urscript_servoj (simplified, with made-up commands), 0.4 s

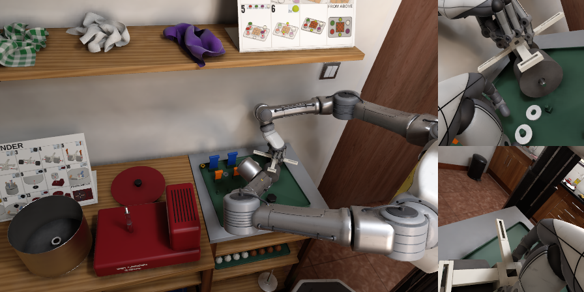R joints 71 30 -74 65 110 -101 -121, 624 -153 912, -2 -4 -100, -98 18 1, 18, tips 15 28 133, 17 77 135, 7 48 68, -11 46 60. L joints 67 39 -96 96 49 -23 33, 633 4 862, 0 -8 -100, -49 87 -7, 25, tips 15 -22 122, 17 -79 123, 7 -47 80, -11 -44 71. Torso joints 810. Base. Camera 176 842 1915, 46 -58 -67, -74 -67 7
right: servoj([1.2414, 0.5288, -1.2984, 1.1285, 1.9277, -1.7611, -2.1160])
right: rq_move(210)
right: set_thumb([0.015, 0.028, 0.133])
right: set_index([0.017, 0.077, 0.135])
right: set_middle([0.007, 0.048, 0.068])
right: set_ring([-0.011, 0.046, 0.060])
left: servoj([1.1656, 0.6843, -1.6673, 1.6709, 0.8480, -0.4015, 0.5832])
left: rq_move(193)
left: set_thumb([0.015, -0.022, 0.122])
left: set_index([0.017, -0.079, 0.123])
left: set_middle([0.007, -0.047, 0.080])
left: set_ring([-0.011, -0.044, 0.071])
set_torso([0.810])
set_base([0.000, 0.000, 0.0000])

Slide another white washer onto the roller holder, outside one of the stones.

right: servoj([1.2440, 0.5330, -1.2968, 1.1368, 1.9301, -1.7621, -2.1106])
right: rq_move(246)
right: set_thumb([0.015, 0.068, 0.115])
right: set_index([0.023, 0.034, 0.116])
right: set_middle([0.007, 0.049, 0.068])
right: set_ring([-0.011, 0.046, 0.061])
left: servoj([1.1172, 0.6776, -1.6023, 1.6942, 0.7541, -0.5004, 0.6830])
left: set_thumb([0.016, -0.022, 0.122])
set_base([0.000, 0.000, 0.0002])
